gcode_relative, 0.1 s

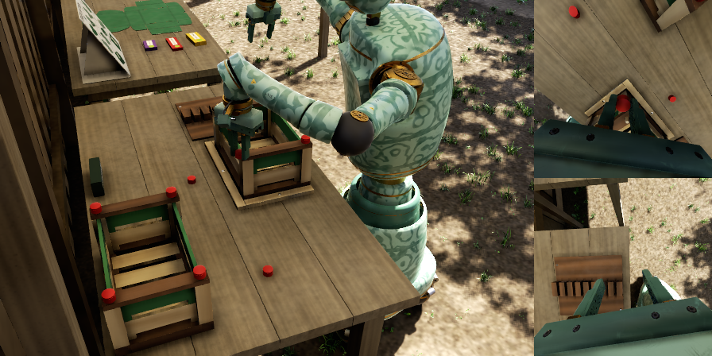R 411 -345 230, 12 -24 -96, -90 -43 -1, 66. L 518 329 188, 0 0 -100, 79 -61 0, 22. Base. Camera 554 1379 869, -8 -81 -59, -100 10 0

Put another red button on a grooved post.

T2 G91 G1 X-3.3 Y-15.4 Z4.9 A-0.1 B-0.3 C2.3 S0.0
